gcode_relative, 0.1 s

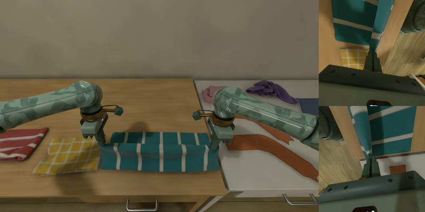R 413 -213 913, -20 0 -98, 98 -1 -20, 3. L 420 222 930, -20 0 -98, -98 0 20, 1. Base. Head 0 45. Camera 136 0 1408, 71 0 -71, 0 -100 0

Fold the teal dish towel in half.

T1 G91 G1 X10.3 Y-0.8 Z-7.7 A0.1 B1.5 C0.0 S3.2
T2 G91 G1 X9.9 Y0.0 Z-9.4 A0.0 B1.5 C0.0 S1.8
